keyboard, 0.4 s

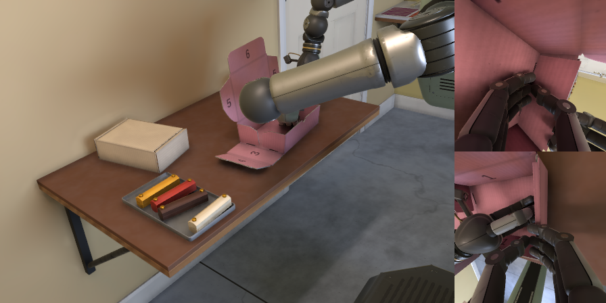R 202 606 1389, -20 94 -28, 54 34 77, 0, tips 0 -9 146, 23 4 146, 0 4 146, -23 4 146. L 160 672 1399, 19 62 76, 14 -78 61, 0, tips 0 9 145, 23 -1 145, 0 -4 146, -23 -3 146. Base. Camera 695, -4 49 87, 100 8 0

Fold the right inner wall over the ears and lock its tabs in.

R> a1 f7 s1 thumb 0 -1 0 ring 0 -1 0 L> d3 r1 w3
